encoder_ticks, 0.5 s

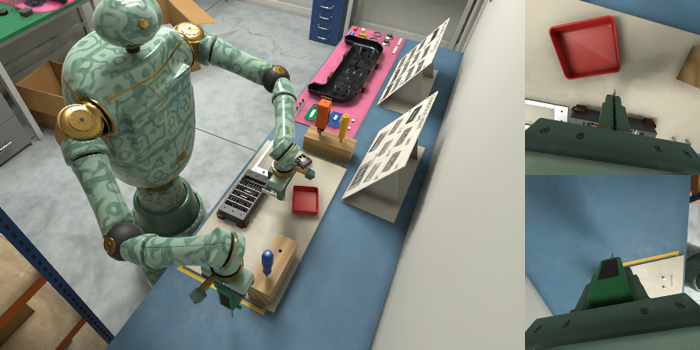R joints 62 32 -25 74 149 165 28, 563 -358 191, -1 0 -100, -100 1 1, 42. L joints 83 15 -92 78 108 -98 94, 510 48 82, -1 0 -100, 0 -100 0, 2. Torso joints 337. Base. Camera 803 -659 1057, -30 59 -75, 89 46 1
2756,2410,1769,2890,3741,3924,2368,42,2987,2213,1000,2932,3274,930,3119,2,337,0,0,2048

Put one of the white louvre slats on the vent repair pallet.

2757,2411,1768,2890,3742,3926,2367,32,2934,2168,1004,2824,3210,983,3041,0,337,0,0,2048
